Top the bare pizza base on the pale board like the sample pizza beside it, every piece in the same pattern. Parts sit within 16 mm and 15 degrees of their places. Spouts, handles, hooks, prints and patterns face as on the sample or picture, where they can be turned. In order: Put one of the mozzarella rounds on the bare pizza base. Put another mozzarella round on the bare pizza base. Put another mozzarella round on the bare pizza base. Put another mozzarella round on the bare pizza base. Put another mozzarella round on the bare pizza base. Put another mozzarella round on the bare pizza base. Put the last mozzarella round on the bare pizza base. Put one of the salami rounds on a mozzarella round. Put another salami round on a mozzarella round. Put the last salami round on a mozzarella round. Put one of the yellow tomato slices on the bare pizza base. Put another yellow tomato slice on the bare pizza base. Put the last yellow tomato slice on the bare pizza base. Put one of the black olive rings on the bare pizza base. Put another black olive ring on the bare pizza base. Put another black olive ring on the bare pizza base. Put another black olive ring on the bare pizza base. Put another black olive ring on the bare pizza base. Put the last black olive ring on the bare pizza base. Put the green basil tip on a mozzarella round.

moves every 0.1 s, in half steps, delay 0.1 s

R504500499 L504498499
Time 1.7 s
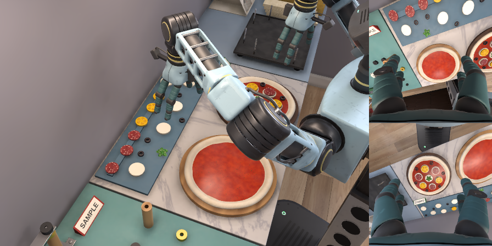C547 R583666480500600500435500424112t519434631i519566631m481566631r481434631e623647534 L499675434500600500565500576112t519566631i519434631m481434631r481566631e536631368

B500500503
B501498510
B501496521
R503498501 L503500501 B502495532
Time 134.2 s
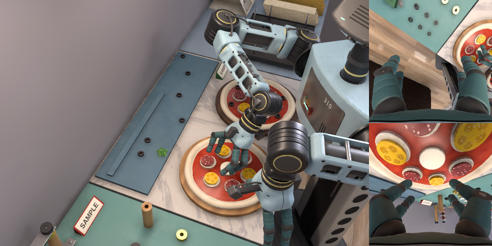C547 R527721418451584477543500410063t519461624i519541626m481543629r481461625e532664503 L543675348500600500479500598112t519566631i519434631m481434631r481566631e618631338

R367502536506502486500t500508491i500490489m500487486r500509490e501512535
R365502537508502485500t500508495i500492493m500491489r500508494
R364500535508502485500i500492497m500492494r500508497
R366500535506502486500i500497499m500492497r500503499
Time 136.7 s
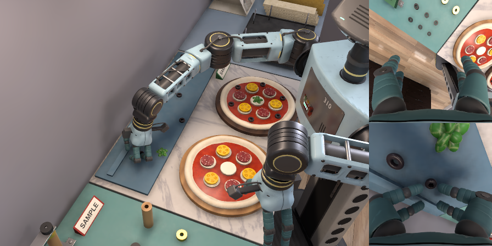C547 R463738434476597489539500408021t519481609i519519609m481519609r481481609e530679495 L543675348500600500479500598112t519566631i519434631m481434631r481566631e619631338

R503500503
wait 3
Rt500505500i500495500m500495500r500505500
hold
Rt500505500i500495500m500495500r500505500
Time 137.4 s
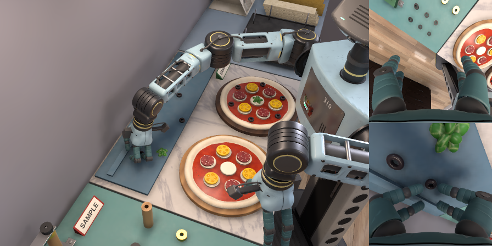C547 R464738434476597489539499408020t519482609i519518609m481518609r481482609e530679495 L543675348500600500479500598112t519566631i519434631m481434631r481566631e619631338

Rt500505500i500495500m500495500r500505500
Rt500502500i500497500m500498500r500503500
Rt500501499i500498499m500499499r500502499
hold
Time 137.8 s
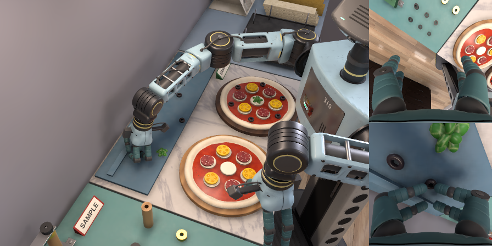C547 R464738434476597489539499408010t519487610i519514609m481512609r481488609e530679495 L543675348500600500479500598112t519566631i519434631m481434631r481566631e619631338

Rt500502499i500497498m500498499r500502499
hold
hold
R503496501
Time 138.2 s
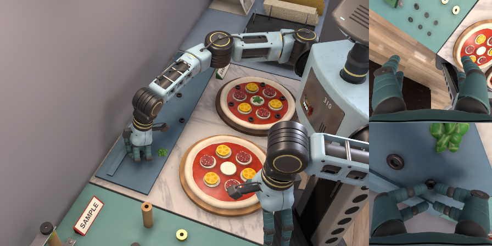C547 R464738434476597489539499408009t519487609i519513609m481511608r481489608e530679495 L543675348500600500479500598112t519566631i519434631m481434631r481566631e619631338

R503492501
R503478501
R503462501
R501458504
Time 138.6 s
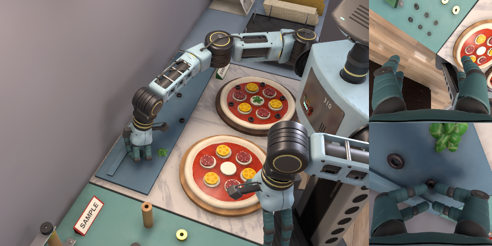C547 R464737434476597489539499408009t519488609i519513609m481510608r481490608e530678495 L543675348500600500479500598112t519566631i519434631m481434631r481566631e619631338

R501470504
hold
hold
R503498501
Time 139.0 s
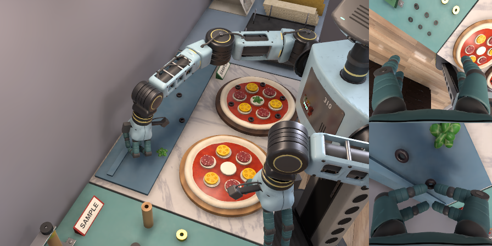C547 R464732434476597489539499408009t519488609i519513609m481510608r481490608e530676496 L543675348500600500479500598112t519566631i519434631m481434631r481566631e619631338

hold
R505496503
R517488501501502502500
R535478499
R561472495499504504500
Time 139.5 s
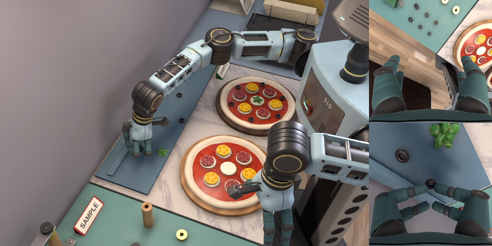C547 R464731434476596489539500408009t519488609i519513609m481510608r481490608e530676496 L543675348500600500479500598112t519566631i519434631m481434631r481566631e619631338

R587472491497506505500
R612478489497506505500e503474554
R628484486497506505500e506474551
R636492486497506505500e507474540
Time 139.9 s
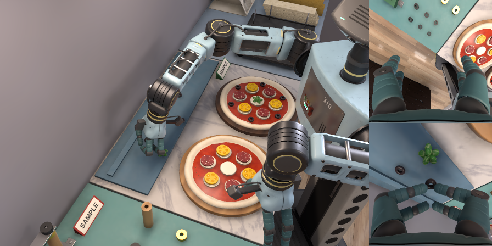C547 R476727433472596490536500407009t519488609i519513609m481510608r481490608e530672504 L543675348500600500479500598112t519566631i519434631m481434631r481566631e619631338

R640496484497506505500
R640498484497506505500
R640498484499506503500
R640500484499506503500
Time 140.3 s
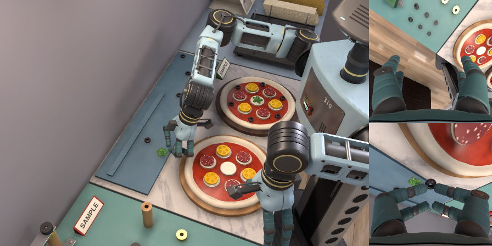C547 R498726430468594489533500406009t519488609i519513609m481510608r481490608e532668510 L543675348500600500479500598112t519566631i519434631m481434631r481566631e618631338

R640498484499506503500e502482479
R640498484497506505500e502480466
R642500484497506505500e502476455
R642500484497508505500
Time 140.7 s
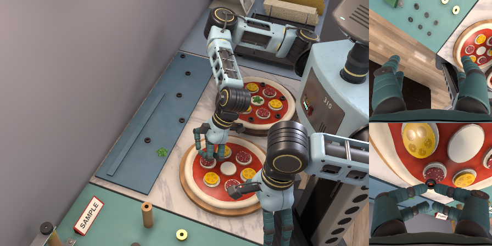C547 R520726427465593489530500405009t519488609i519513609m481510608r481490608e532665508 L543675348500600500479500598112t519566631i519434631m481434631r481566631e618631338

R640500484499508504500
R630502486499506504500
R616508488499506504500
R594516491497506505500
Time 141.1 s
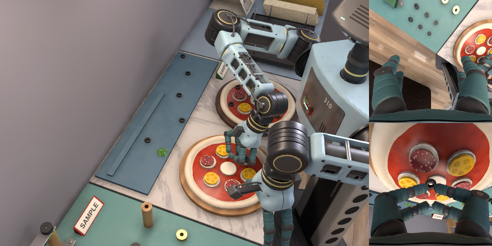C547 R542726424461592490526500403009t519488609i519513609m481510608r481490608e532662498 L543675348500600500479500598112t519566631i519434631m481434631r481566631e618631338

R572522494
R546530498
R527534500
R513530502
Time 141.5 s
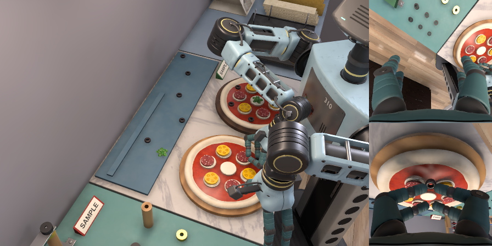C547 R555729422459591490523500403009t519488609i519513609m481510608r481490608e534663488 L543675347500600500479500598112t519566631i519434631m481434631r481566631e618631338

R507524502
R503514501
hold
R501502502
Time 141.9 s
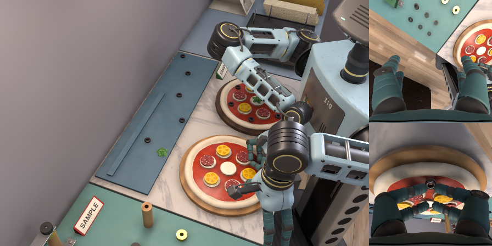C547 R556733422459591490523500403009t519488609i519513609m481510608r481490608e533665486 L543675348500600500479500598112t519566631i519434631m481434631r481566631e618631338

hold
hold
R501492502t500501500i500499500
R501484502t500501500i500501500
R501474502t500498500i500502500m500502500r500498500
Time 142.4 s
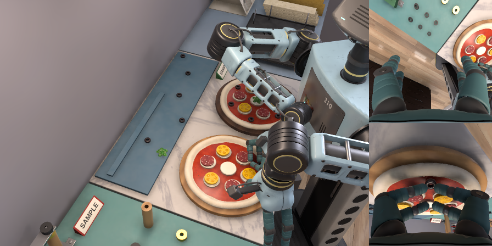C547 R556733422459591490523500403009t519488609i519513609m481510608r481490608e533665486 L543675348500600500479500598112t519566631i519434631m481434631r481566631e618631338

R497468503t500495500i500504500m500505500r500495500
R483468507501496497500t500493500i500505500m500507501r500492501
R463470514501492496500m500507501
R431476522502488493500
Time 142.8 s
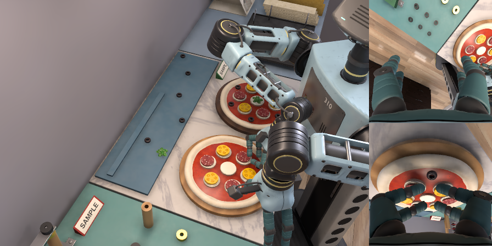C547 R555728422460591490524500403018t519483609i519517609m481515608r481485609e533663488 L543675347500600500479500598112t519566631i519434631m481434631r481566631e618631338

R405482531504486492500r500497500e492500593
R383490535506484492500e494506601
R370496540506482492500r500499500e500512597
R364498542504482492500e503516589
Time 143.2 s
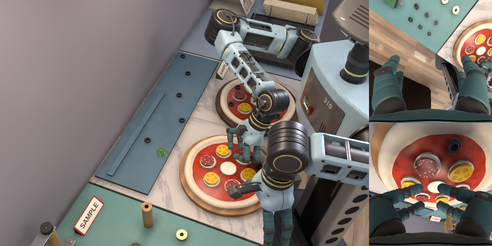C547 R540726427465593489532501405021t519481609i519519609m481519609r481481609e532663501 L543675348500600500479500598112t519566631i519434631m481434631r481566631e618631338

R362500542504482492500
R360500543504484492500
R360500543504484492500
R360500543504484492500
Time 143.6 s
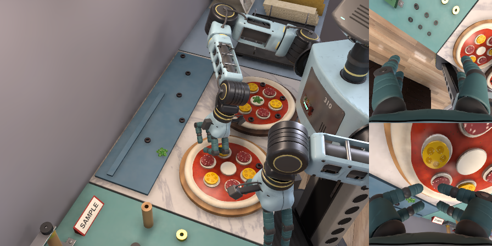C547 R517726433472595488542501409022t519481609i519519609m481519609r481481609e533666515 L543675348500600500479500598112t519566631i519434631m481434631r481566631e618631338

R362502542504482492500
R362502542504482492500
R364504542504482492500e493516483
R370516540504484494500e490516470
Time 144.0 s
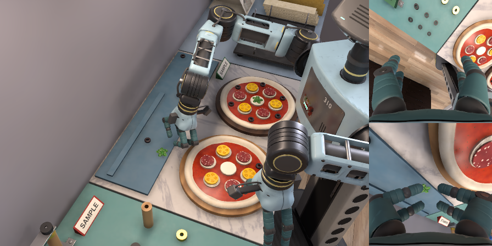C547 R494726440478597488550500414022t519481609i519519609m481519609r481481609e533670519 L543675348500600500479500598112t519566631i519434631m481434631r481566631e618631338

R381530536504484494500
R400540530506484494500
R421540523504484494500
R446534515504488494500
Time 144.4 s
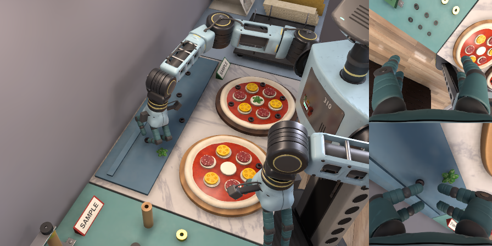C547 R475731446484598488558500419022t519481609i519519609m481519609r481481609e531673514 L543675348500600500479500598112t519566631i519434631m481434631r481566631e619631338

R467526508
R485516505
R496508501501498502500
hold
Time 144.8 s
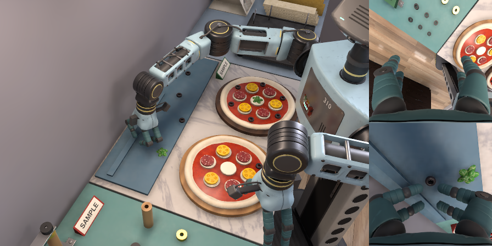C547 R469735448487599489562500421022t519481609i519519609m481519609r481481609e530677508 L543675348500600500479500598112t519566631i519434631m481434631r481566631e619631338

hold
hold
R501510502
R501518502
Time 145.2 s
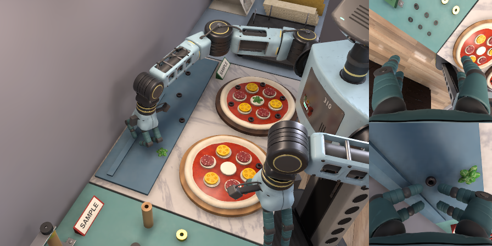C547 R469736448486598489562500422022t519481609i519519609m481519609r481481609e530677508 L543675348500600500479500598112t519566631i519434631m481434631r481566631e619631338

R501518502
hold
hold
hold
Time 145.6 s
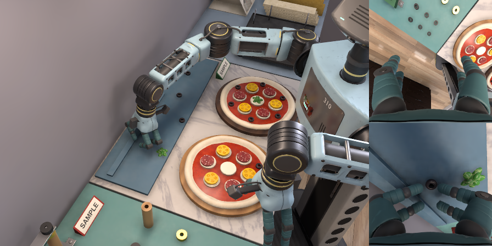C547 R469738448486598489562500422022t519481609i519519609m481519609r481481609e530678508 L543675348500600500479500598112t519566631i519434631m481434631r481566631e619631338

hold
Rt500505500i500495500m500495500r500505500
hold
Rt500505500i500495500r500505500
Rt500505500i500495500m500495500r500505500
Rt500501500i500499500m500499500r500501500
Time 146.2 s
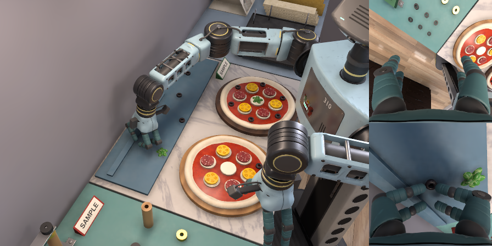C547 R469738448486598489562500422013t519486609i519515609m481514609r481485609e530678508 L543675348500600500479500598112t519566631i519434631m481434631r481566631e619631338

Rt500502499i500498499m500498499r500502499
Ri500497498m500498499r500502499
hold
hold
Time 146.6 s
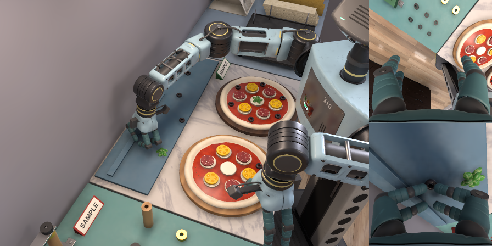C547 R469738448486598489562500422009t519488609i519513609m481512608r481488608e530678508 L543675348500600500479500598112t519566631i519434631m481434631r481566631e619631338

Ri500498499
R503496501
R503492501t500502499
R503478501
R503462501
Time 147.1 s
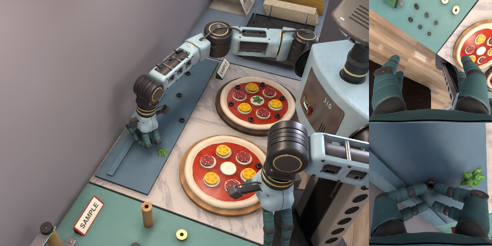C547 R469738448486598489562500422008t519488609i519513609m481511608r481489608e530678508 L543675348500600500479500598112t519566631i519434631m481434631r481566631e619631338

R503458501
R503470501
hold
hold
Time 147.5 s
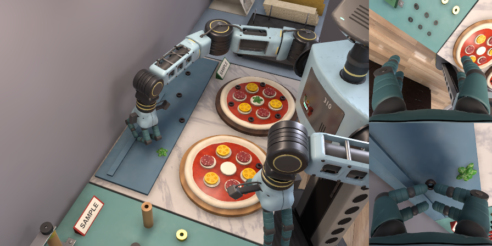C547 R469733447486598489562500422008t519488609i519513609m481511608r481489608e530676508 L543675348500600500479500598112t519566631i519434631m481434631r481566631e619631338

hold
R514488491500496500500
R528478476500492500500
R552470454500486500500e502478493
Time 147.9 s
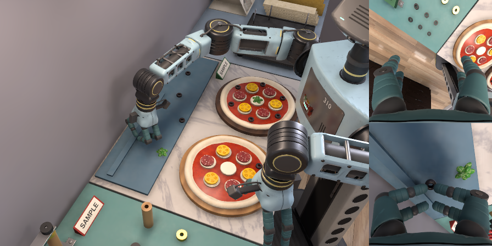C547 R470731447486598489563500422008t519488609i519513609m481511608r481489608e530676508 L543675348500600500479500598112t519566631i519434631m481434631r481566631e619631338

R570472436500482500500
R589478417500480500500
R600486407499478498500
R609492400499478498500
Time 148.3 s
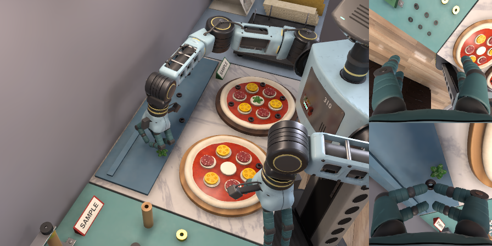C547 R481727436487598488570501429008t519488609i519513609m481511608r481489608e531672507 L543675348500600500479500598112t519566631i519434631m481434631r481566631e619631338

R610496397499478498500e501494451
R612498397500480500500e503492444
R612498397498480501500e505492437
R612500399497480499500e508492426
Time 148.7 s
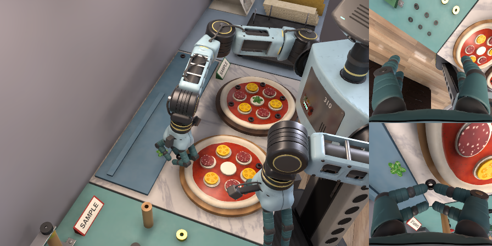C547 R498727419489598487578501437008t519488609i519513609m481511608r481489608e530671499 L543675348500600500479500598112t519566631i519434631m481434631r481566631e618631338

R609500400497478499500
R602502406499478498500
R593508416500478500500
R575516434500482500500
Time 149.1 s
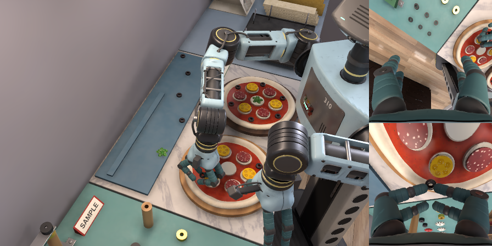C547 R515727402491598485585500447008t519488609i519513609m481511608r481489608e532670487 L543675347500600500479500598112t519566631i519434631m481434631r481566631e618631338

R557524450498484501500
R536530469
R522534484
R511530494
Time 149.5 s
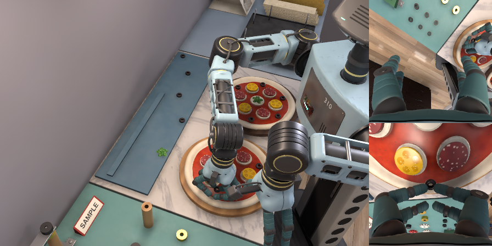C547 R524731393492598485589501454008t519488609i519513609m481511608r481489608e534672479 L543675347500600500479500598112t519566631i519434631m481434631r481566631e618631338

R504524501
R503514501
hold
hold
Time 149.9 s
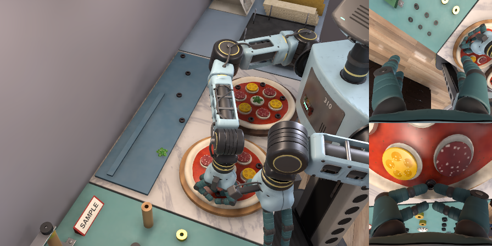C547 R525735393492598484589500455008t519488609i519513609m481511608r481489608e534674478 L543675348500600500479500598112t519566631i519434631m481434631r481566631e618631338

hold
R501492504t500501500
R501484504t500501500i500499500
R501474504t500499500i500501500m500501500r500499500
R500468506t500496500i500504500m500504500r500496500
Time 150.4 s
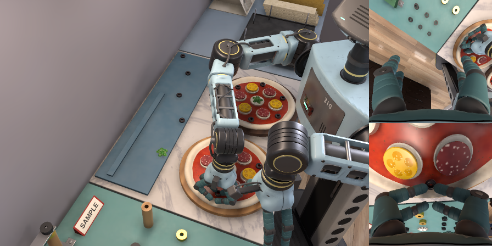C547 R525734393492598484589500455008t519488609i519513609m481511608r481489608e534674478 L543675347500600500479500598112t519566631i519434631m481434631r481566631e618631338

R493466519500508500500t500494500i500506500m500506500r500494500e498478513
R487466538500516500500t500494500m500507501r500493501
R477472564500526500500
R469480588500532500500
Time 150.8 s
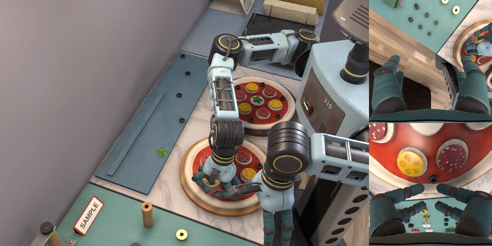C547 R524729396491598485587500450019t519482609i519518609m481517608r481483609e534671480 L543675347500600500479500598112t519566631i519434631m481434631r481566631e618631338

R461488607499534498500
R458494618501534497500e487490605
R456498625502534499500
R455498628502534499500
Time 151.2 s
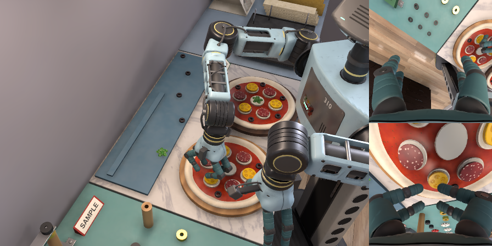C547 R517727413489598486576499435021t519481609i519519609m481518609r481482609e531669495 L543675348500600500479500598112t519566631i519434631m481434631r481566631e618631338

R455500628502536499500
R455500628502536499500
R456500630502536499500e520500601
R456500630502534499500e525500599
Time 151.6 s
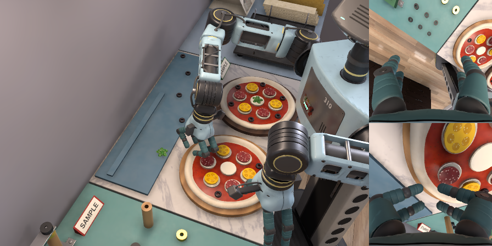C547 R510727433486598489562500421021t519481609i519519609m481518609r481482609e532669513 L543675348500600500479500598112t519566631i519434631m481434631r481566631e619631338

R456500630502534499500e531502595
R457504627502534499500e536504591
R459518620500536500500
R462534611500536500500
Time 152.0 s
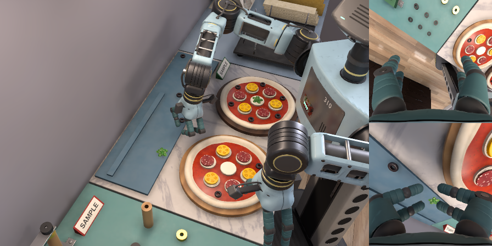C547 R503727454484598491546499411021t519481609i519519609m481518609r481482609e537669529 L543675348500600500479500598112t519566631i519434631m481434631r481566631e618631338

R469542594502534499500
R476540577502532499500
R484532555502524499500
R490526535502516499500
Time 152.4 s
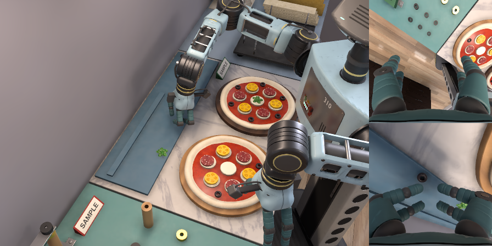C547 R498733469484598494528499404021t519481609i519519609m481518609r481481609e542672539 L543675348500600500479500598112t519566631i519434631m481434631r481566631e618631338

R495516518
hold
hold
hold
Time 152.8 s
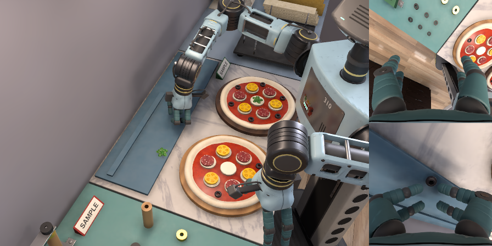C547 R496736472484599496523500403021t519481609i519519609m481518609r481481609e543674541 L543675348500600500479500598112t519566631i519434631m481434631r481566631e618631338

hold
hold
R502498499
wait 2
R502508499
R502516499
R502516499
hold
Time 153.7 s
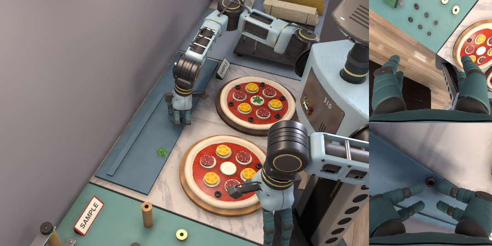C547 R496737472484599496523500403021t519481609i519519609m481518609r481481609e543674541 L543675348500600500479500598112t519566631i519434631m481434631r481566631e618631338

hold
hold
hold
Rt500505500i500495500m500495500r500505500
hold
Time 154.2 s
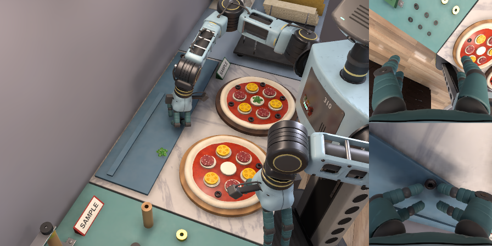C547 R496738472484599496523500403021t519481609i519519609m481518609r481482609e543675541 L543675348500600500479500598112t519566631i519434631m481434631r481566631e618631338

Rt500505500i500495500m500495500r500505500
Rt500505500i500495500m500495500r500505500
Rt500501499i500498499m500499499r500501499
Rt500501499i500498499m500499499r500502499
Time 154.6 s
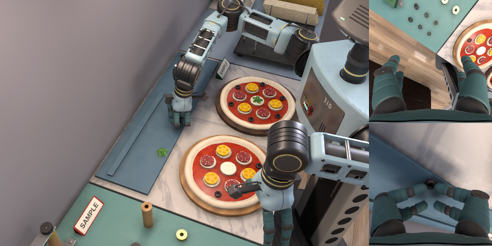C547 R496738472484599496523500403010t519487610i519513610m481512609r481488609e543675541 L543675348500600500479500598112t519566631i519434631m481434631r481566631e618631338

Rt500502499i500497498m500499499
hold
Rr500501500
hold
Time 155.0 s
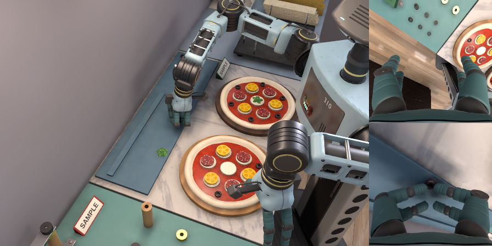C547 R496738472484599496523500403009t519487609i519513609m481512608r481489608e543675541 L543675348500600500479500598112t519566631i519434631m481434631r481566631e618631338

R503498501
R503492501
R503480501
R502462499
R502460499
R502470499
